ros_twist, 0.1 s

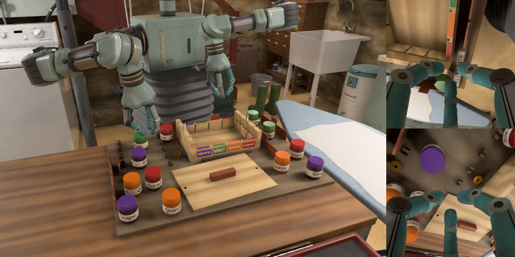R 457 -307 153, 2 17 -98, 15 97 17, 22, tips 0 -19 147, 16 9 147, -16 9 147. L 357 43 158, 22 7 -97, -90 -37 -23, 21, tips 0 19 147, 16 -9 147, -16 -10 147. Base. Camera 1157 -578 549, -75 46 -47, 53 85 -1

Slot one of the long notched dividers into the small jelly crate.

right_twist: {linear: {x: 0.060, y: -0.197, z: -0.087}, angular: {x: 0.17, y: -0.02, z: -0.13}}
right_gripper: {position: 0.022}
right_thumb: {thumb_x: 0.000, thumb_y: 0.000, thumb_z: 0.000}
right_index: {index_x: 0.000, index_y: 0.000, index_z: 0.000}
right_middle: {middle_x: 0.000, middle_y: 0.000, middle_z: 0.000}
left_twist: {linear: {x: -0.040, y: -0.167, z: -0.075}, angular: {x: 0.03, y: -0.24, z: -0.90}}
left_gripper: {position: 0.022}
left_thumb: {thumb_x: 0.000, thumb_y: 0.000, thumb_z: 0.000}
left_index: {index_x: 0.000, index_y: 0.000, index_z: 0.000}
left_middle: {middle_x: 0.000, middle_y: 0.000, middle_z: 0.000}
cmd_vel: {linear: {x: 0.000, y: 0.000}, angular: {z: 0.00}}
